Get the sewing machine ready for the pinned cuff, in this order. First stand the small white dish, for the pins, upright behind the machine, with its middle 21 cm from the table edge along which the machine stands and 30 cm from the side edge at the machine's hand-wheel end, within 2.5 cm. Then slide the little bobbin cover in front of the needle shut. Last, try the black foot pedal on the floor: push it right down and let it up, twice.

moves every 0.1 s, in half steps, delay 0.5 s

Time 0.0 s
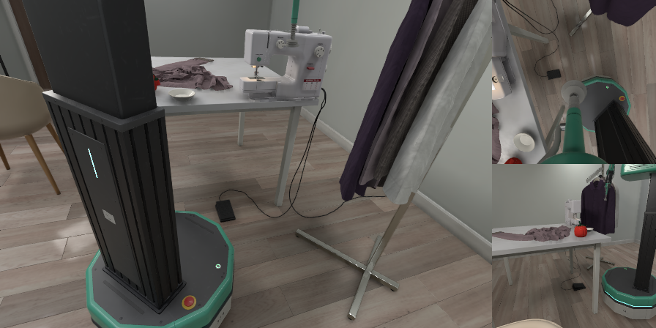C533 R537527460509599512518510402040e495390440

hold
R489496505500488498500
R470492516498472496500
R445486529495450493500
R422482541493428489500
R411482547492414487500
R409482547492408487500
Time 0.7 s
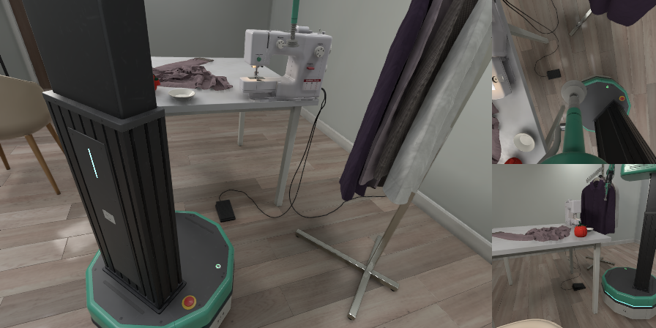C533 R537527461509599512522510403040e495389440

R413484547492410487500
R415486546493410489500
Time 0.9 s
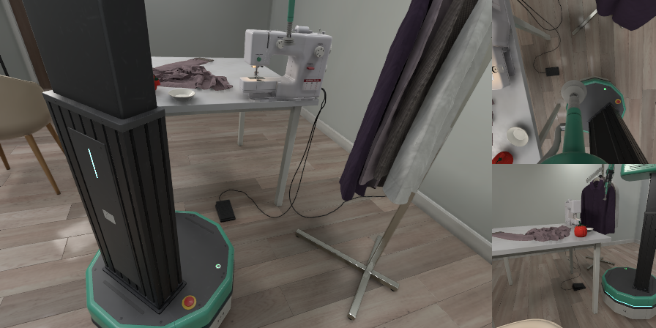C533 R531525464509599512538507408040e491387442

R417488546493408489500
R419490546495410489500
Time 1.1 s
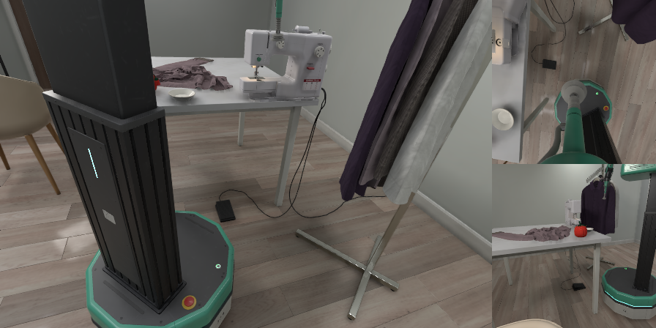C533 R522524469511599512566502425040e485384445

R419492546495410489500
R421492546497410488500
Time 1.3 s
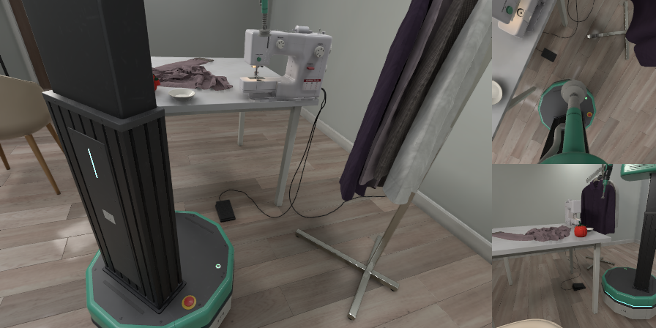C533 R512522474512598512587495451040e478382448

R421494546497408488500
R419496546496408486500e453500510
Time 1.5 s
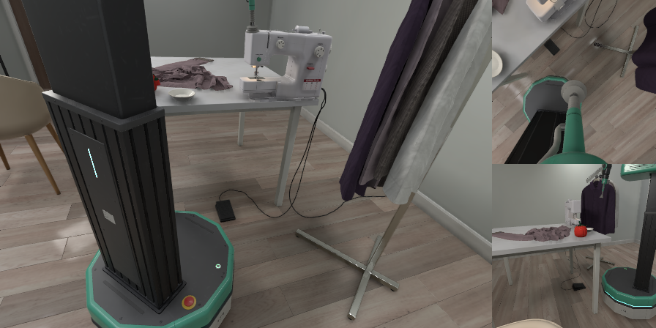C533 R503521479513598513598490483040e473380450

R419498546496410486500
R417500546498410486500
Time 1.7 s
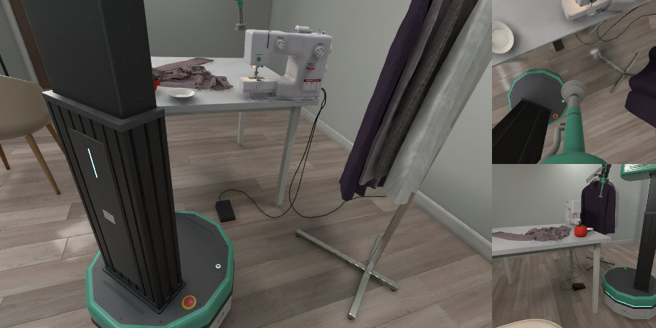C533 R494520484512598515597485517040e468379452

R415504546498410486500
R415508544500410486500
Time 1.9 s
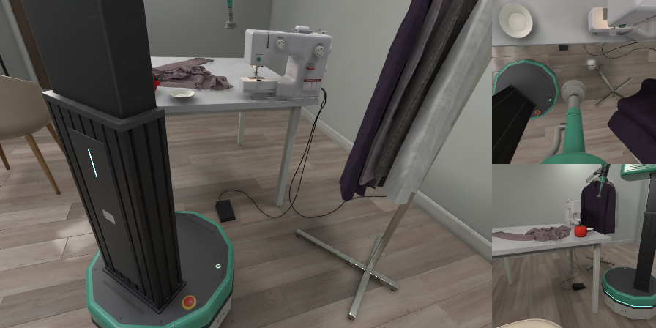C533 R486520489512598518585481549040e463379453

R414512542500408484500
R414514542500408484500
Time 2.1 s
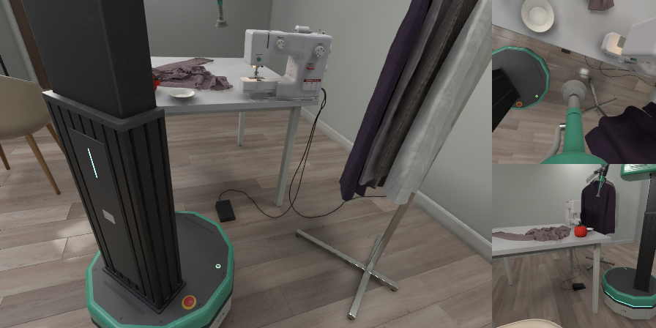C533 R478520493510597520563478575040e459379454

R416514542502410486500
R418516540502412486500
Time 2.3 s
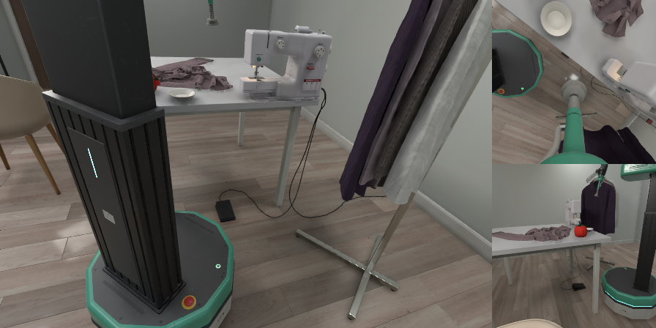C533 R467520500508597523525476594040e454380455

R428514537505422487500
R445512527505440489500
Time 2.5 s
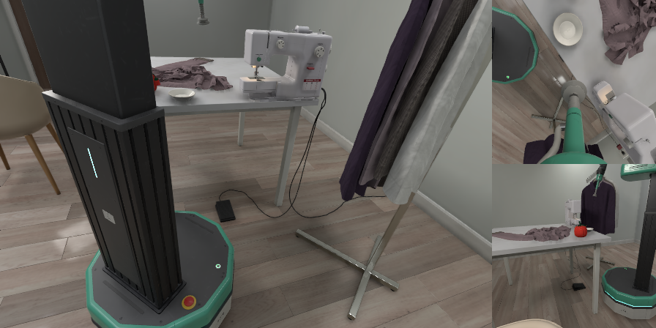C533 R460521504506597525498476597040e450382456

R467508514503464494500
R488502503502484500500
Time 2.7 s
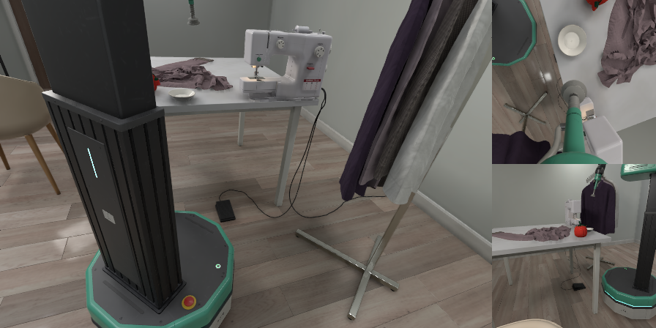C533 R449522510503596527457477587040e446383458

R500500498500496502500
hold
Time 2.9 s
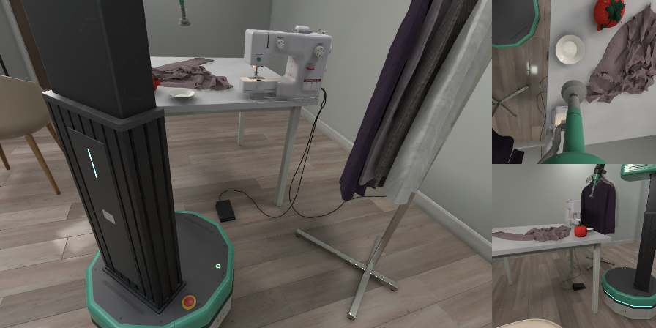C533 R441524514500596528434479572040e443385461

hold
hold
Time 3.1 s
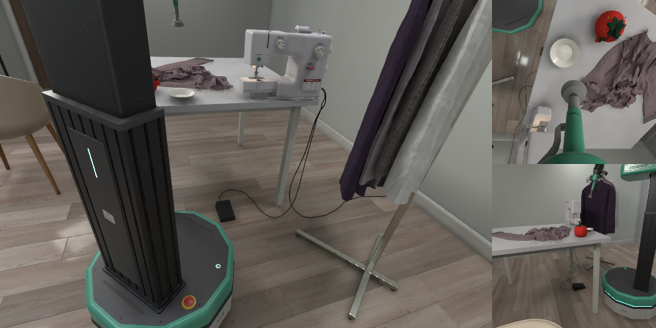C533 R439524515500596529427480565040e441387462

hold
R504498498
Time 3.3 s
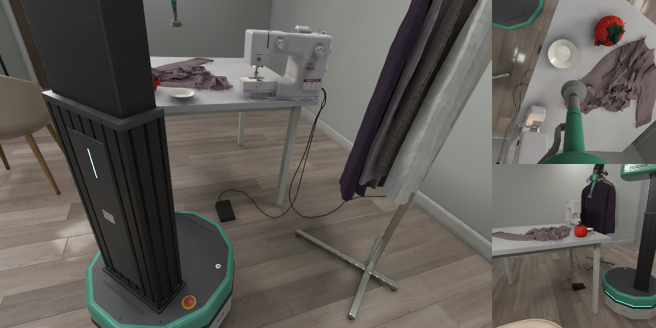C533 R438525515499596529426479563040e441386463

hold
R504498498
R502498498
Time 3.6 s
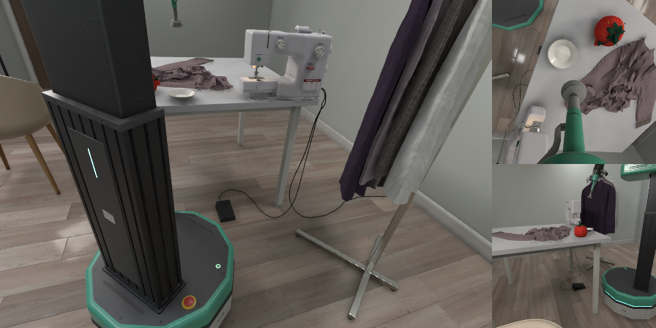C533 R438525515498596529426479564040e441386463

hold
hold
R502504500e498506498
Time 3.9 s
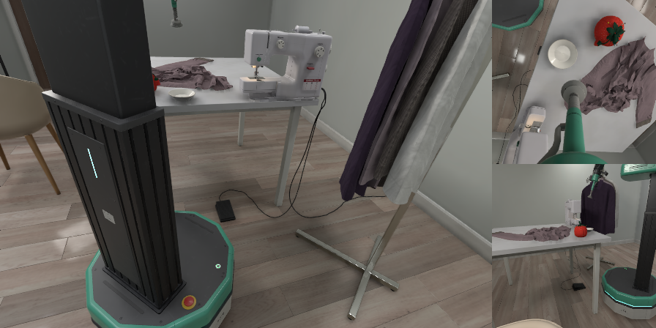C533 R439525515498596529426479564040e441386463

R502514500e498516498
R502526498e498528500
R502536498e498538500
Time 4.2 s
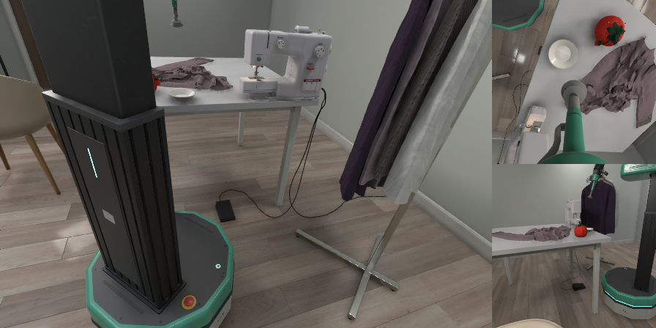C533 R439524515498596529426479564040e441386463

R502546498e498548498
R502552498e498554498
R502552498e498554498
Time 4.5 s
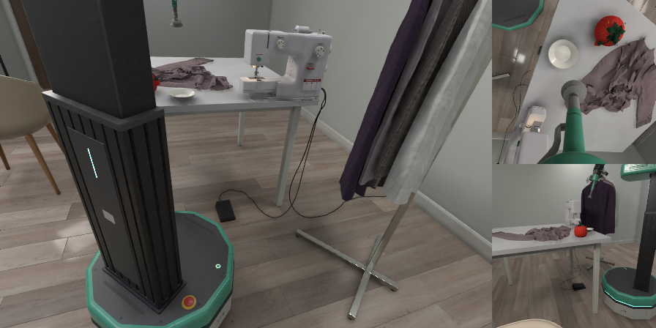C533 R439525515499596529426479564040e441388463

R500548500e498552498
R500544498e498546500
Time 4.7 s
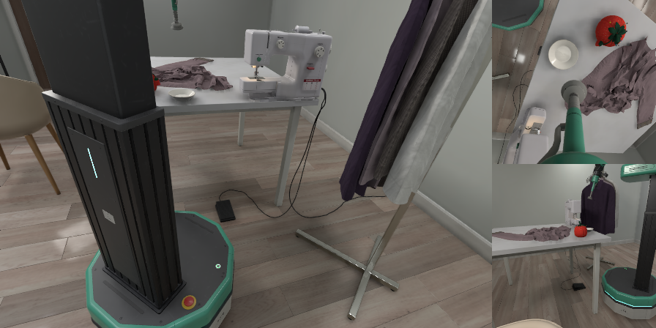C533 R439529515498596529426479564040e441392463

R502542498e498544500
R502542498e500544500
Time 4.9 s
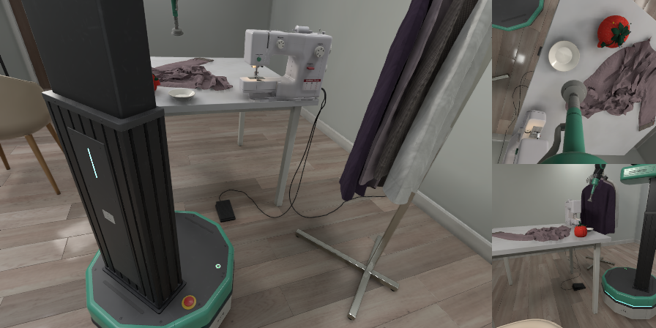C533 R439534515499596529426479564040e441397463

R502544498e500546500
R502542498e498544500
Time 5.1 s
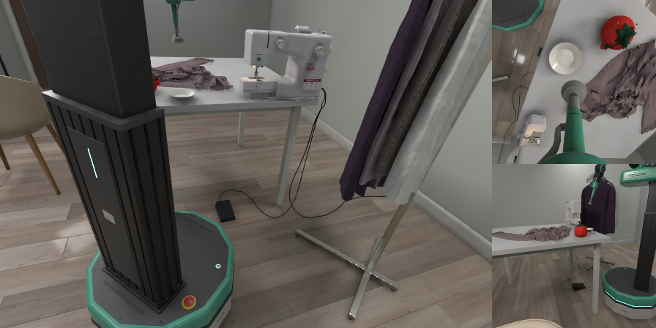C533 R439540515499596529426479564040e441403463

R502538500e500540500
R502536500e498538500
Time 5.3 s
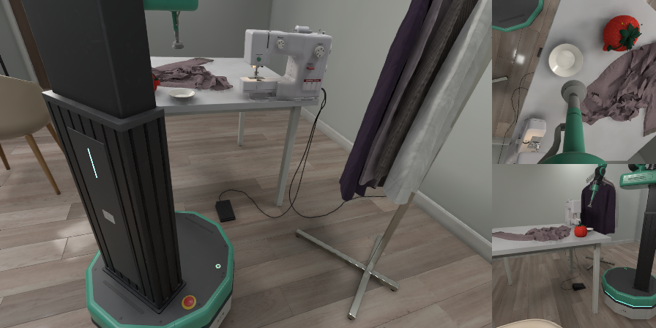C533 R438545515498596529426479564040e441408463

R502538498e498540500
R502538498e498540500
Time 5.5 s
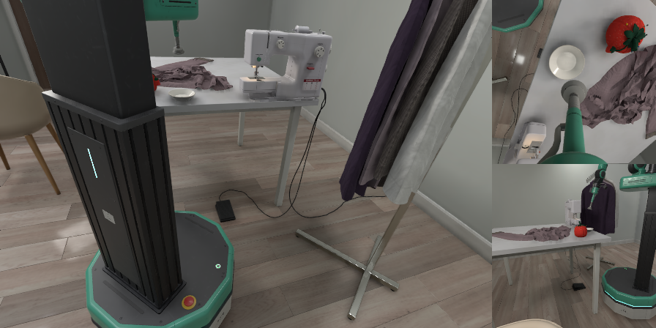C533 R439550515498596529426479564040e441413463

R502538500e498540498
R502540500e498542500
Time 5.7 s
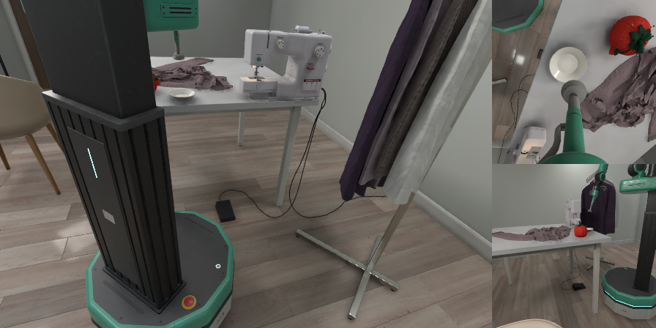C533 R439554515498596529426479564040e441417463

R500538498e498540500
R500536498e498538500
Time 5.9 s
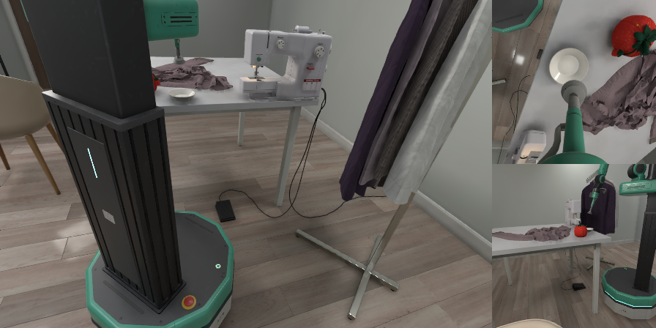C533 R439559515498596529426479564040e441421463

R502536500e498538500
R502534500e500536500
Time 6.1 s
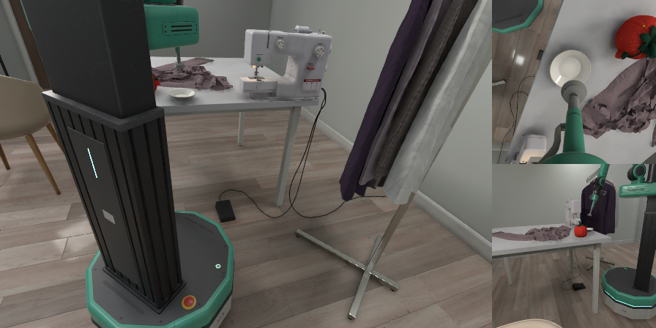C533 R439563515498596529426479564040e441426463

R502528500e500530498
R502518498e500520498
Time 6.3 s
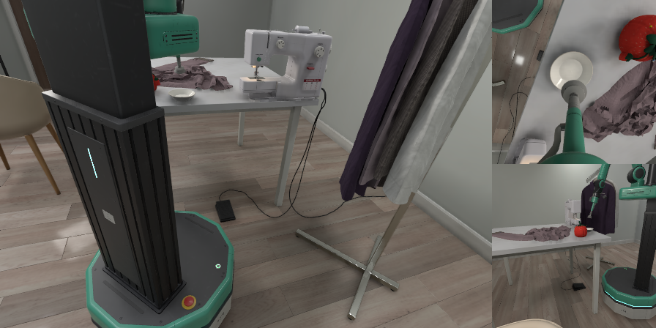C533 R439568515498596529426479564040e441430463

hold
hold
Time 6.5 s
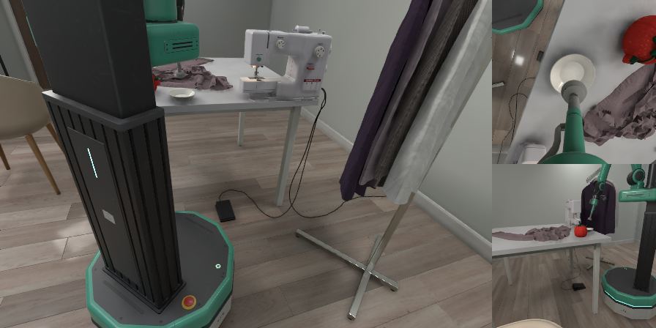C533 R439571515498596529426479564040e441434463

hold
hold
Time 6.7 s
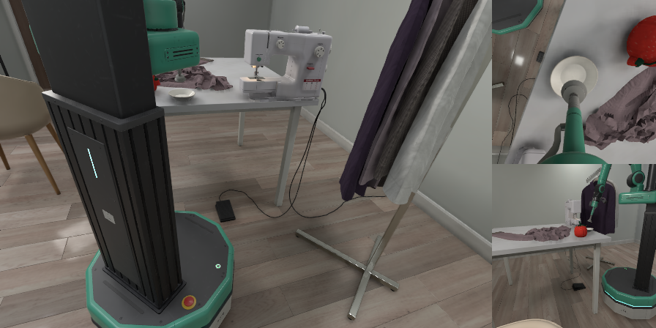C533 R439576515499596529426479564040e441437463

R501520506
R500544514
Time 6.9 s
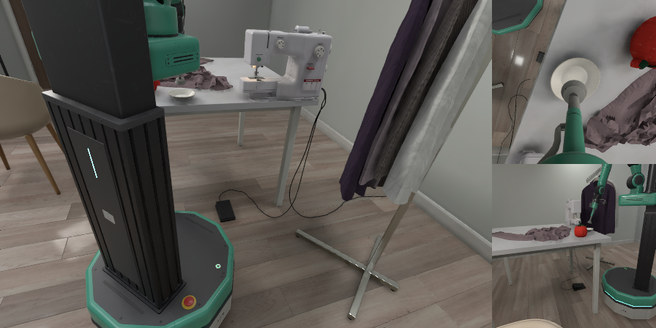C533 R439577515499596529426479564040e441438463

R498560520
R499566522
R500556518500502500500
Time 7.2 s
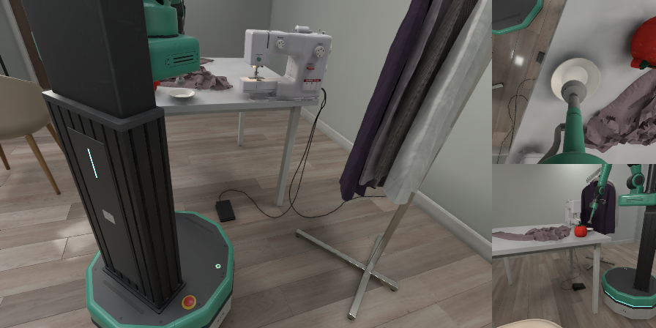C533 R439577515499596529426479564040e441438463

R501542512
R501530510
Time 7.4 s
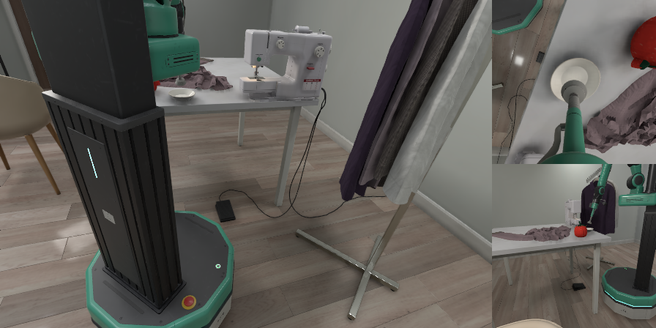C533 R439580516498596529426479564040e441443465

R501524506
R500514504
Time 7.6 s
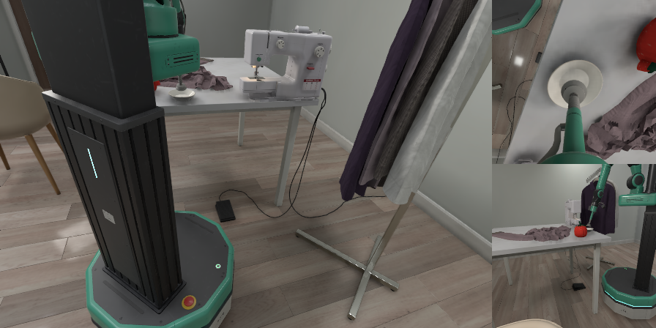C533 R438586518499596529426480564040e441450468

R502506500
R502502500
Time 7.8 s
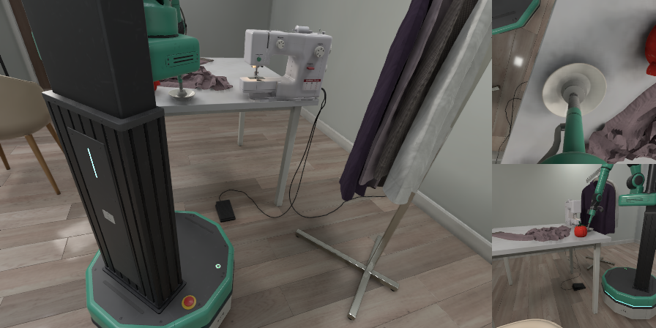C533 R438592520499596529426480565040e441455469

R502502498500500500460
hold
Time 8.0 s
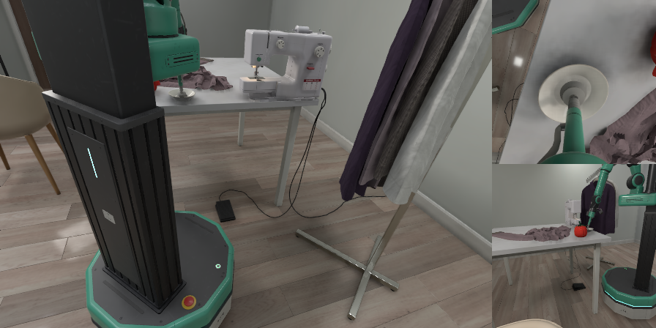C533 R438595521499596529426480565040e441457470

R502500498
hold
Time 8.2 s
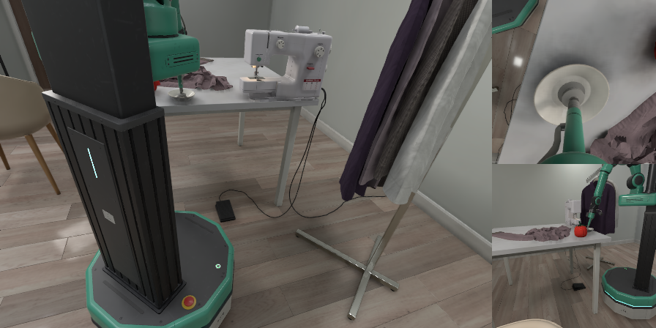C533 R438596521499596529426480565040e441458470

hold
hold
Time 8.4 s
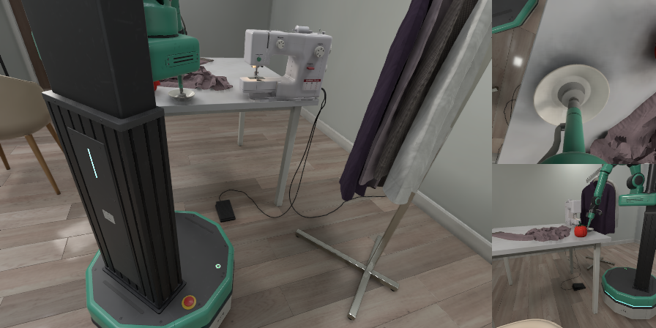C533 R438597521499596529426480565040e441458470

hold
hold
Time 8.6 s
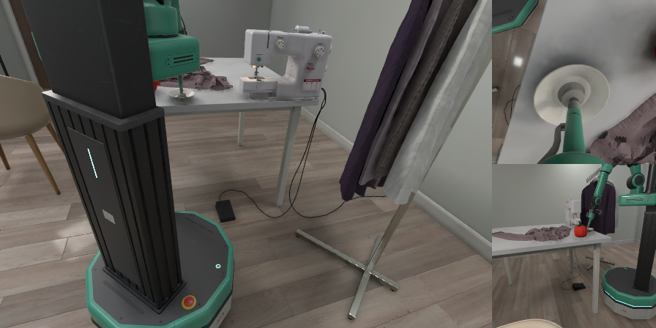C533 R438597521499596529426480565000e441458470

hold
R502480504
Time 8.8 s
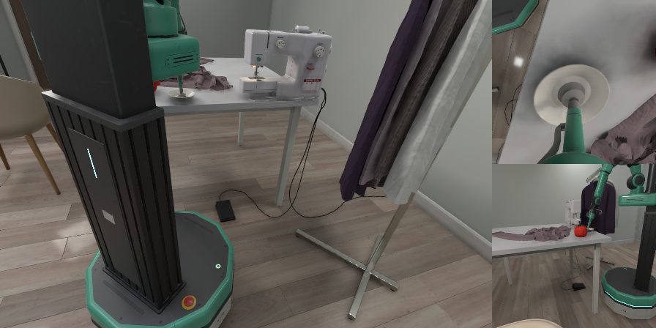C533 R438597520499596528426480565000e441458470

R505460505
R508446515504502502500
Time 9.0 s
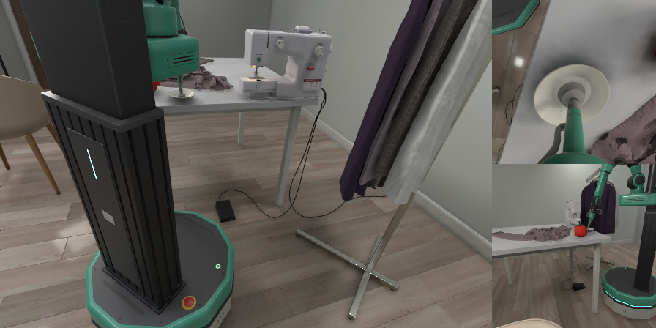C533 R438597521499596528426481565000e440458471

R514446518502504502500
R517446522502506502500
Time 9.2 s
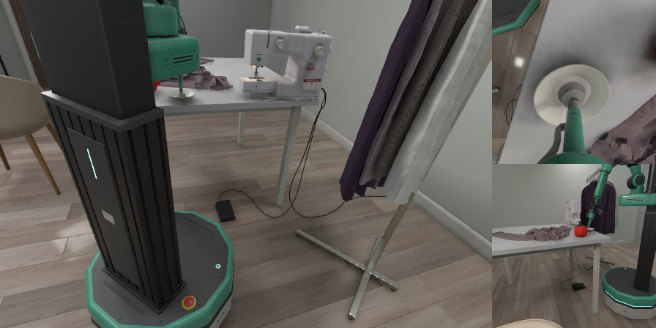C533 R438597521499596528426480565000e440458471

R517454524502506502500
R520468530504506502500
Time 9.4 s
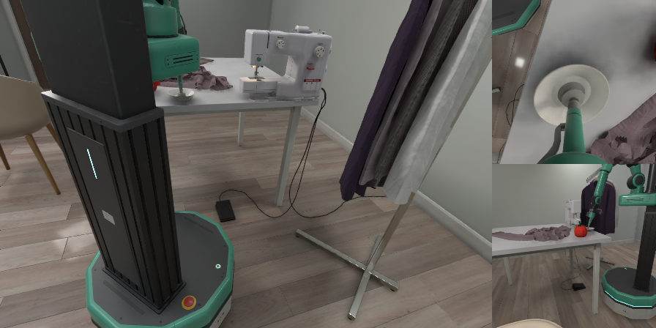C533 R438593521499596528426481565000e440454471

R522482530504506502500
R522486532504508502500
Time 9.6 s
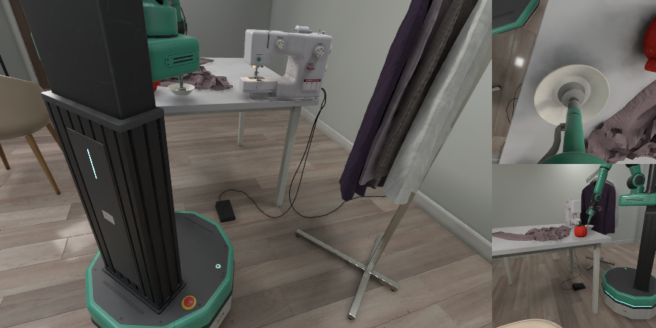C533 R439586522499596528428480566000e441449473

R522486532504508502500
R522486532504508502500
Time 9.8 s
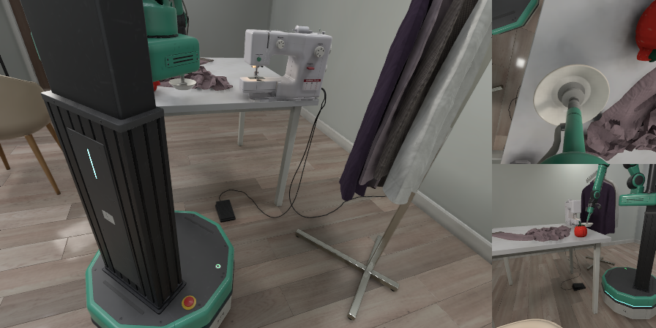C533 R440583524499596528429480568000e442444475

R524488529504508500500
R528486535504510502500
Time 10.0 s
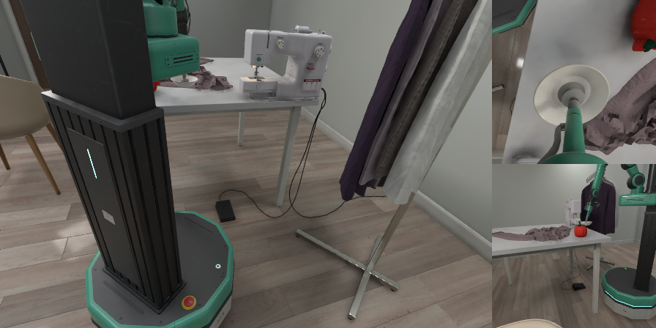C533 R442581526500596528431480569000e443443477

R545484557504518502500
R562484579502526504500
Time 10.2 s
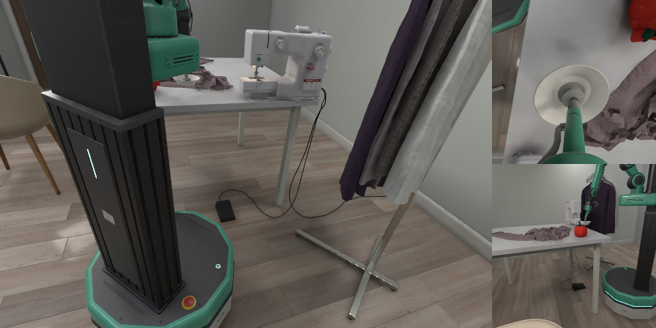C533 R444581529501596528433479571000e443442478

R571486590504532504500
R573488586506534499500
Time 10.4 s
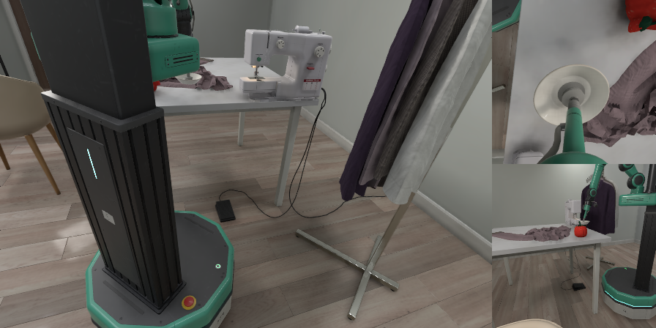C533 R446580531502596529435479573000e444443479

R574492578506534497500
R575498572506536497500
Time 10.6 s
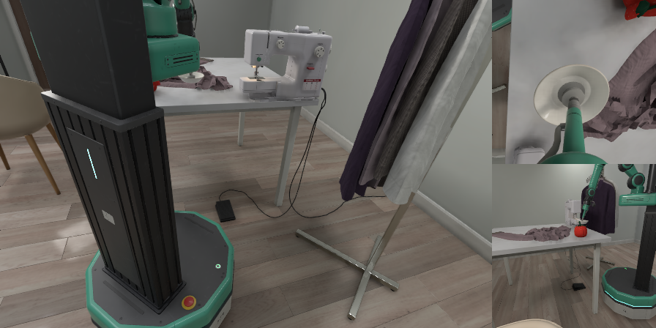C533 R449579536503596529440478577000e446443480

R578506561506536497500
R581510555505536495500
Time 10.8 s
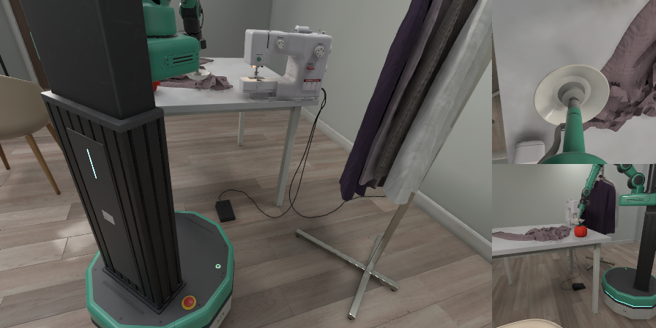C533 R456577546504596529450477583000e449446483

R585514550505536495500
R586518546505534495500
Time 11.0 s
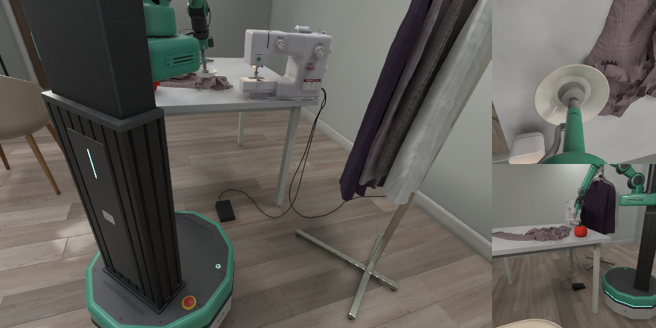C533 R466576556509596528464477590000e452450485

R588520542505534493500
R591522540505536493500
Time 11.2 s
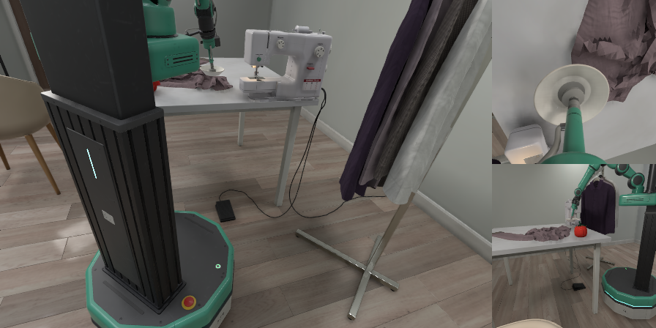C533 R472577560512595528473476593000e454454488

R592524542505534493500
R589526540505532493500
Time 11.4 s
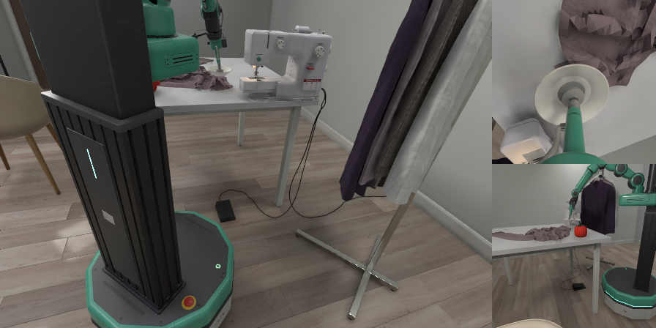C533 R481578566517595526486476596000e458460491

R577534535505526493500
R560540531505518493500
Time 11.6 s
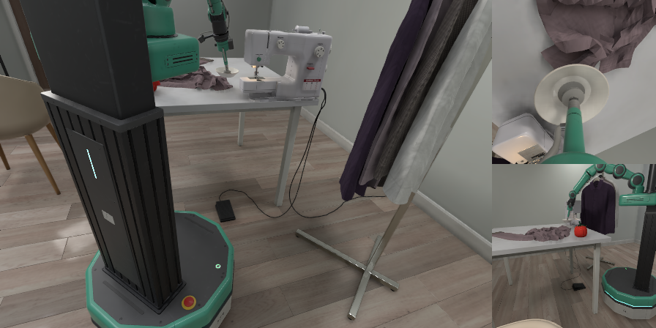C533 R492581571522595524501475597000e461467494

R539542524
R522536518504504496500
